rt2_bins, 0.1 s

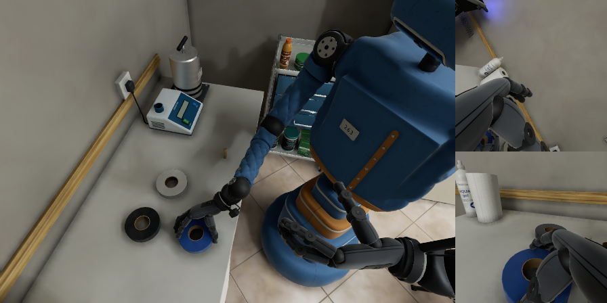R 659 -105 42, 47 39 -79, 74 -67 10, 96, tips 17 -16 120, 29 103 124, 6 114 121, -18 111 119. L 508 113 486, 1 -100 2, -99 -1 14, 96, tips 17 13 122, 29 -106 124, 6 -107 125, -18 -107 121. Camera 734 187 881, -33 -51 -79, -84 54 1

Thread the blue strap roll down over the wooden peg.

0 120 121 140 128 128 128 13 128 129 128 128 127 129 128 127 128 128 127 128 128 128 128 128 128 128 0 128 128 128 128 128 128 128 128 128 128 128 128
